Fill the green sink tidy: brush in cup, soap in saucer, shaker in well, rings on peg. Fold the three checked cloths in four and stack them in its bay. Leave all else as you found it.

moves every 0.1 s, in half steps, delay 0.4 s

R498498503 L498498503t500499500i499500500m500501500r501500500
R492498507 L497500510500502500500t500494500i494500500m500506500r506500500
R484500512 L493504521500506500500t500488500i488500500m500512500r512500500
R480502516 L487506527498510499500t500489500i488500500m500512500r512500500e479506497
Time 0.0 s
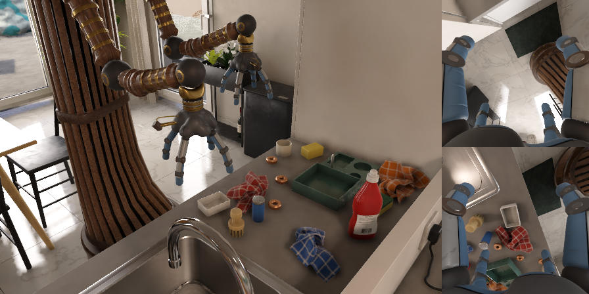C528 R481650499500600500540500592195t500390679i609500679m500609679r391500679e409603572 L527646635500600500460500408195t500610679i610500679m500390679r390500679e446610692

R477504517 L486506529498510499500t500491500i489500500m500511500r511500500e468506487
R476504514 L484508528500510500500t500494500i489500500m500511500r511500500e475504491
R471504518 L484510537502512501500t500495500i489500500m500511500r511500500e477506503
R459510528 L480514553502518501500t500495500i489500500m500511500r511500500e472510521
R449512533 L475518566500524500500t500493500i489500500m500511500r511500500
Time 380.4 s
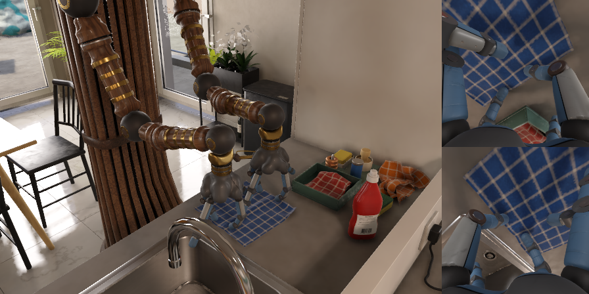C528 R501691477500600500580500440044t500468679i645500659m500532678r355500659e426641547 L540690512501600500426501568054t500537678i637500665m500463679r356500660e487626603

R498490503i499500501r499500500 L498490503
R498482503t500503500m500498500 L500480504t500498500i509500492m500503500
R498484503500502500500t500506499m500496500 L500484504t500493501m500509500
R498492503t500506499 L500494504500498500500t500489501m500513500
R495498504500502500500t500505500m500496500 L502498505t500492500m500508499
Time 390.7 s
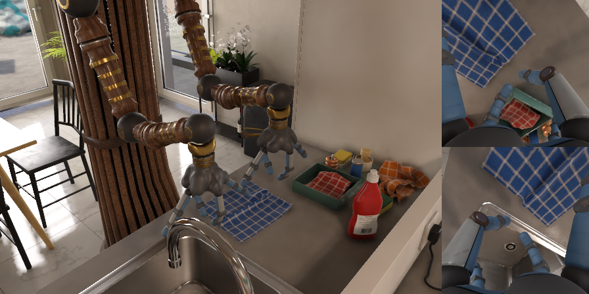C528 R490679468504600497558495419034t500473679i645500659m500527679r356500660e423642546 L546678523500600500439500580025t500522679i646500658m500478679r354500657e490630609

R523510533502510501500 L485516485
R522508531502510501500 L495524497
R513514521502506501500 L501530503
R506520510 L501528503
R500524504500500500500 L499520502
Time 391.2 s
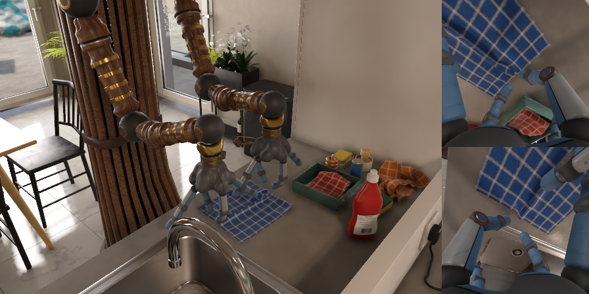C528 R495682476501600499547499412034t500473679i645500659m500527679r356500660e425642549 L539683515500600500439500579025t500522679i646500658m500478679r354500657e488627605

R498522503 L498512503
R499516502 L500508504
R501510503 L500506504
R500508504
R498506503
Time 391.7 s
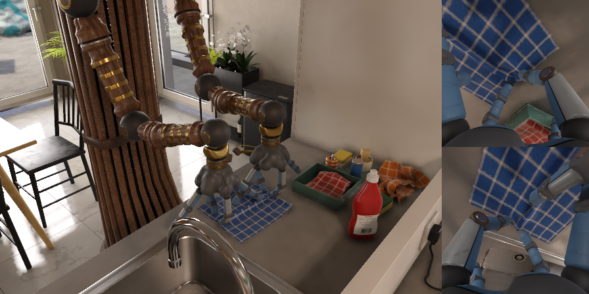C528 R497688479500600500544500410034t500473679i645500659m500527679r356500660e424642550 L539690515500600500439500579025t500522679i646500658m500478679r354500657e488628605

hold
R499500502
hold
hold
Rt500499500
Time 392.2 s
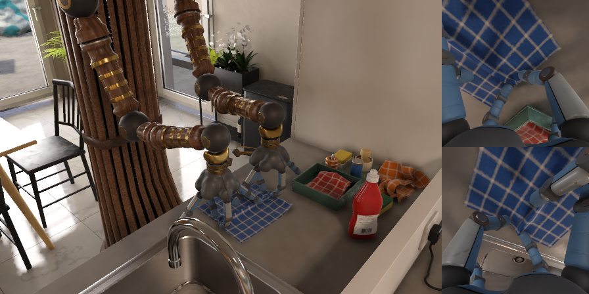C528 R497690479500600500544500410034t500473679i645500659m500527679r356500660e424643550 L539690515500600500439500579025t500522679i646500658m500478679r354500657e488628606

Rt500504500m500496500r498500498
Rt500505500 L501500503t500496499i499500501m500505498r501500501
Rm500495500 Lt500493496i495500504m500510495r505500505
Rt500503499m500494498r498500498 Lt500490495i492500507m500514493r508500506
Rt500506497i497500503m500489495r501500501 Li492500506r508500506
Rt500509495i492500506m500487493r505500504 Li492500506r508500506
Rt500506497i490500508m500491496r508500506 Li492500506r508500505
Rt500495503i504500496m500508504r495500495 Li492500505r508500505
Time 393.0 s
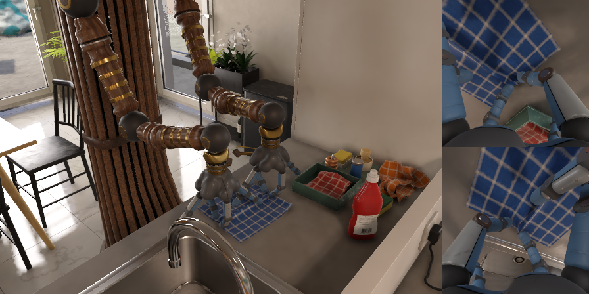C528 R497691479500600500544500410024t500478678i645500659m500522678r358500661e424643550 L540691515500600500439500579009t500515675i642500661m500486674r358500661e488628606

Rm500511506 Lt500499500i492500505m500501500r508500505
Ri508500493 Li492500505r508500505
Li492500505r508500505
Rr498500499 Lt500500501i493500504m500499501r509500505
Lt500502501i496500502m500497502r509500504
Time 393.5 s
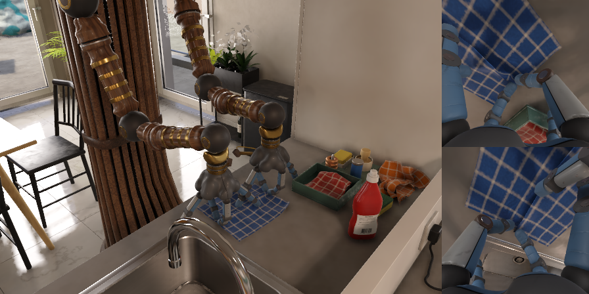C528 R497691479500600500544500410014t500482677i640500662m500515676r360500663e424643550 L540691515500600500439500579001t500512674i630500670m500491672r370500669e488628606

Rt500504500m500496500 Lt500500501m500500501r505500503
Rt500505500 Lt500497499i499500500m500504498
Rt500505500m500495500 Li498500501r501500501
Rt500505500m500495500 Li497500501m500505498
Rt500505500m500495500 Lt500497499i497500501
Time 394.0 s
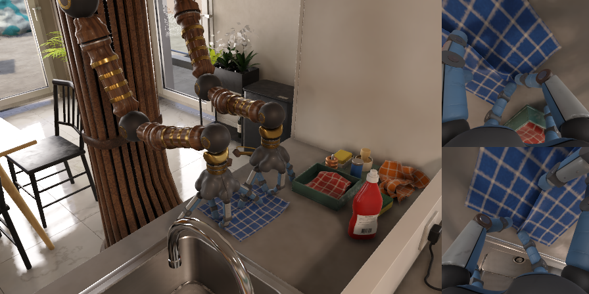C528 R497691479500600500544500410022t500479679i646500658m500521679r354500657e424643550 L540691515500600500439500579004t500513675i621500675m500489674r383500676e488628606

Rt500505500m500495500 Lr501500500
Rt500505500m500495500 Lt500496498i498500501
Rt500505500m500495500 Lm500505497
Rt500505500m500494500 Lt500496498
Rt500506499m500493500
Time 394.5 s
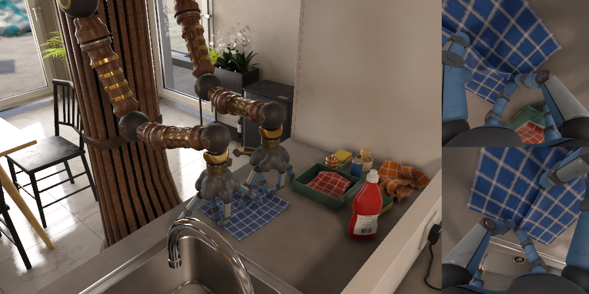C528 R497691479500600500544500410008t500487679i646500658m500514679r354500657e424643550 L540691515500600500439500579000t500511675i617500677m500491674r384500677e488628606

Rt500507500m500498499
Rt500508496i499500501m500491495r501500501
Rt500513493i495500505m500483492r504500504 Lm500506497
Rt500514491i492500506m500476489r508500507
Ri492500506r509500507
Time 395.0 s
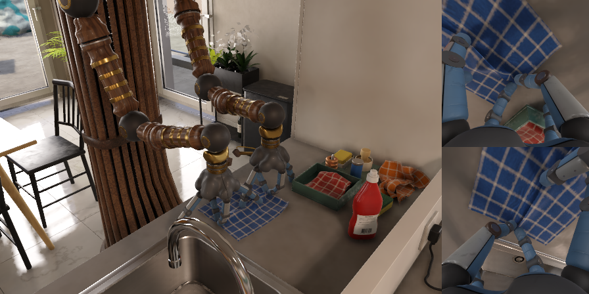C528 R497690479500600500544499410001t500490681i646500658m500510681r354500657e424643550 L540691515500600500439500579000t500511676i616500677m500491674r384500677e488628606

Ri492500506r508500507
Ri492500505r508500506 Lt500495498
Rt500518490i492500505r508500505
Ri492500505r508500505
Ri492500505r507500504 Lt500495497m500507496
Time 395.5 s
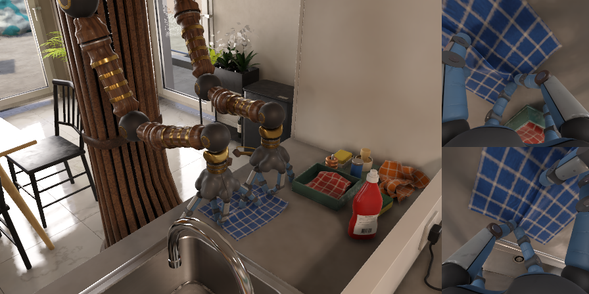C528 R497690479500600500544499410000t500489682i637500665m500508682r363500665e424642550 L540691515500600500439500579000t500511676i616500677m500492674r384500677e488628606

R498498503i492500505r508500504 L499496502
R498484503i491500505r507500504 L499486502
R500476504t500516490i495500503m500482489r504500502 L499478502
R501480503t500506494i507500496m500494494r492500496 L500478504
R501488503t500491496i517500490m500511497r484500490 L500480504
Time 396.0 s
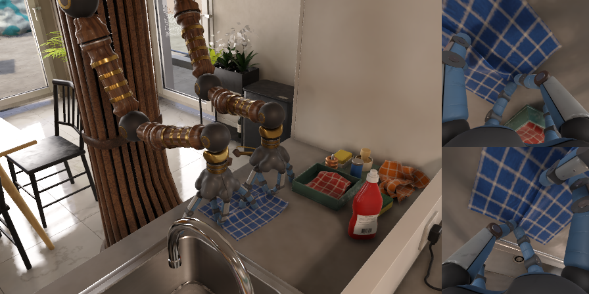C528 R497690479500600500544499410000t500489682i624500673m500508682r375500673e424642550 L540690515500600500439500579000t500510676i616500677m500491674r384500677e488628606

R499492502t500488497i521500486m500519498r479500485 L500482504
R499494502t500482499i516500489m500521499r484500487 L499482502
R499494502t500489501i511500491m500513501r490500491 L499482502
R501494503t500496501r495500496 L499482502
R501494503 L501482503
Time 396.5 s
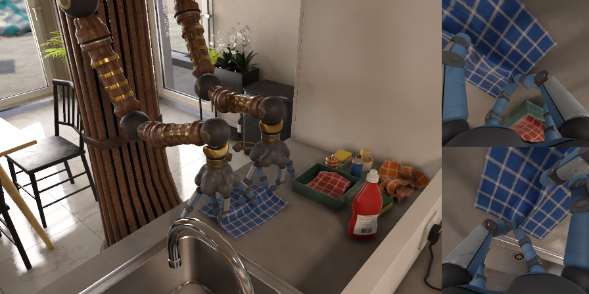C528 R497686479500600500544500410012t500483678i635500666m500514678r364500666e425642549 L539685515500600500439500579000t500510676i616500677m500491675r384500677e488628605

R499492502t500501500 L501482503
R499492502 L501482503
R500494500 L498482503
R502494501 L498482503
R501494503 L499484502
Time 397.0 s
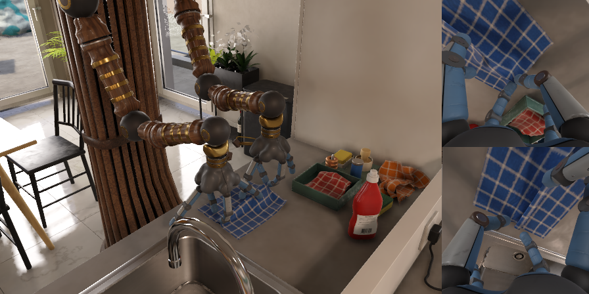C528 R497685479500600500544500410035t500473679i645500658m500527679r353500657e425642549 L540681515500600500439500579000t500510676i616500677m500491675r384500677e488628605

hold
L500498504
hold
hold
hold
